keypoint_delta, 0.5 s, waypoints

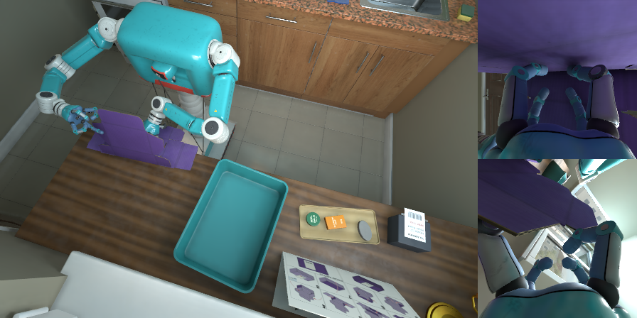R -563 778 502, 91 13 -40, 12 -99 -5, 71, tips 0 -65 117, 19 0 91, 0 19 91, -19 0 91. L -447 962 511, -52 58 -63, 80 59 -12, 44, tips 0 28 122, 28 0 123, 0 -29 123, -29 0 123. Base. Camera 991, 1 91 41, 100 -1 0

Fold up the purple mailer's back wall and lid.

R497500487502495501500504501t500501500i500500500m500500500r500500501 L501509500517513501487493504t500518503i520500502m500500500r500500500 B500500500
